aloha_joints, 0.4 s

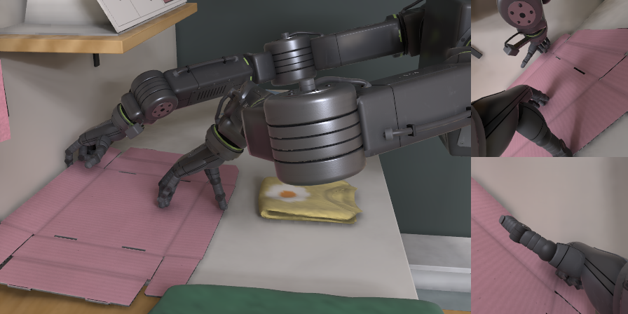R joints 76 -1 -82 40 36 -52 57, 735 5 18, 19 0 -98, 98 -1 19, 31, tips 101 17 41, 12 85 99, 5 36 63, -8 34 56, -18 33 51. L joints 85 41 -100 117 41 -71 83, 515 101 17, 3 0 -100, -100 7 -3, 81, tips 13 10 103, 18 -89 104, 3 -88 105, -11 -90 102, -24 -88 86. Torso joints 617. Base. Camera 326 925 429, 13 -92 -37, -99 -14 -1
[1.482, 0.720, -1.753, 2.035, 0.715, -1.240, 1.453, 1.00, 0.013, 0.010, 0.103, 0.018, -0.089, 0.104, 0.003, -0.088, 0.105, -0.011, -0.090, 0.102, -0.024, -0.088, 0.086, 1.331, -0.019, -1.427, 0.703, 0.631, -0.914, 0.991, 0.39, 0.101, 0.017, 0.041, 0.012, 0.085, 0.099, 0.005, 0.036, 0.063, -0.008, 0.034, 0.056, -0.018, 0.033, 0.051, 0.617, 0.000, 0.000, 0.000]

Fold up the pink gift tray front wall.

[1.475, 0.714, -1.756, 2.010, 0.743, -1.222, 1.432, 1.00, 0.013, 0.010, 0.104, 0.018, -0.090, 0.104, 0.005, -0.099, 0.105, -0.010, -0.090, 0.102, -0.024, -0.087, 0.086, 1.343, 0.022, -1.421, 0.809, 0.637, -0.991, 1.013, 0.22, 0.101, 0.017, 0.041, 0.012, 0.076, 0.099, 0.005, 0.036, 0.063, -0.008, 0.033, 0.055, -0.018, 0.033, 0.050, 0.616, 0.000, 0.000, 0.000]
